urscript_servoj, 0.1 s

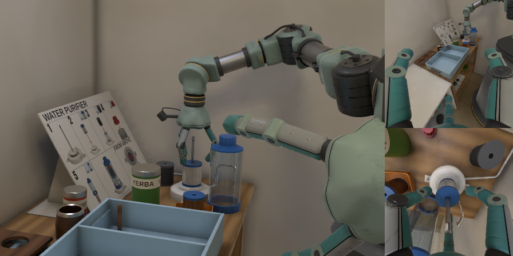R joints 67 118 -90 90 -104 82 -82, 117 -716 119, -1 -2 -100, -87 -49 2, 74, tips 0 -45 146, 39 22 146, -39 22 146. L joints 57 34 -27 100 -90 95 -138, 468 69 355, -13 -95 -28, -94 3 34, 142, tips 0 82 147, 71 -41 147, -71 -41 147. Torso joints 415. Base. Camera 781 390 498, -50 -84 -22, -86 50 4
servoj([1.1637, 2.0668, -1.5688, 1.5774, -1.8068, 1.4374, -1.4376]) # right
rq_move(121) # right
set_thumb([0.000, -0.045, 0.146]) # right
set_index([0.039, 0.022, 0.146]) # right
set_middle([-0.039, 0.022, 0.146]) # right
servoj([0.9921, 0.5984, -0.4664, 1.7498, -1.5667, 1.6598, -2.4031]) # left
rq_move(0) # left
set_thumb([0.000, 0.082, 0.147]) # left
set_index([0.071, -0.041, 0.147]) # left
set_middle([-0.071, -0.041, 0.147]) # left
set_torso([0.415])
set_base([0.000, 0.000, 0.0000])

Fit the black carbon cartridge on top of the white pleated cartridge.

servoj([1.0090, 1.9988, -1.3947, 1.5329, -2.0184, 1.5285, -1.4245]) # right
rq_move(113) # right
set_thumb([0.000, -0.048, 0.146]) # right
set_index([0.041, 0.024, 0.146]) # right
set_middle([-0.042, 0.024, 0.146]) # right
servoj([0.9911, 0.5974, -0.4681, 1.7474, -1.5677, 1.6595, -2.4057]) # left
set_torso([0.416])
set_base([0.000, 0.000, -0.0001])
